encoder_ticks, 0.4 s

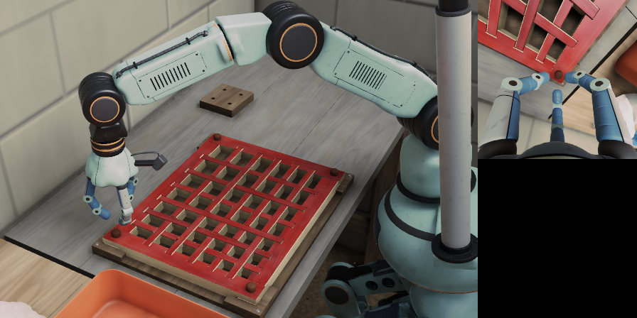R joints -34 42 58 -6 72 -44, 513 354 92, 0 0 -100, 17 99 0, 29, tips 0 -23 147, 19 11 147, -20 11 147. Torso joints 166. Base. Camera -2 1186 889, 25 -78 -58, -95 -31 0
1657,2523,2703,1977,2863,1543,29,0,-23,147,19,11,147,-20,11,147,166,0,0,2048

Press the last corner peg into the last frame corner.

1651,2441,2741,1977,2909,1545,36,0,-26,147,22,13,147,-22,13,147,166,0,0,2048
